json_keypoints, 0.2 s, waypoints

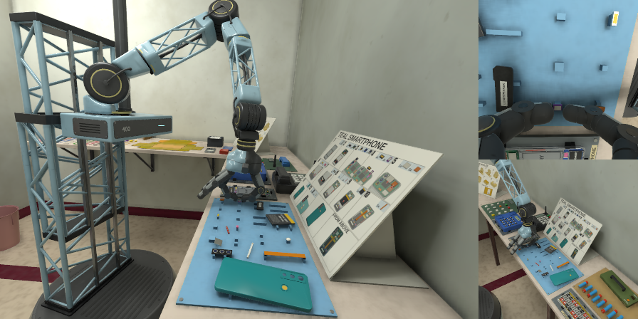R 572 -7 13, -5 -1 -100, -97 -22 5, 10, tips 0 -18 157, 30 125 156, 0 16 160, -30 125 157. Camera 740 -684 314, -25 94 -22, 96 27 6
{"arm": {"points": [578.5, -5.4, 133.1, 587.0, -3.6, 12.4, 557.5, -10.3, 14.1], "thumb": [0.0, -17.7, 157.5], "index": [30.3, 125.1, 156.4], "middle": [0.0, 15.9, 160.0], "ring": [-30.3, 124.5, 157.0]}}

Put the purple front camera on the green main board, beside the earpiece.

{"arm": {"points": [578.2, -5.4, 133.0, 585.6, -3.9, 12.4, 558.5, -10.0, 13.9], "thumb": [0.0, -15.7, 157.5], "index": [30.3, 125.6, 155.8], "middle": [0.0, 13.9, 160.0], "ring": [-30.3, 124.5, 157.1]}}
